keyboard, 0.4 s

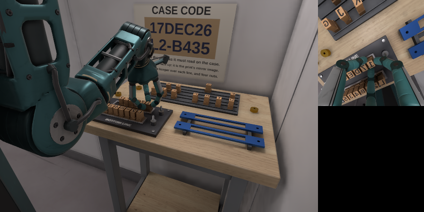R -38 303 556, 12 98 14, 13 12 -98, 22, tips 0 -20 153, 14 8 153, -18 11 153. Base. Camera 354, -1 50 87, 100 1 0

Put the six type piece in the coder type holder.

> d8 r21 w5 e1 z9 thumb 0 -3 0 index 5 2 0 middle -1 1 -1
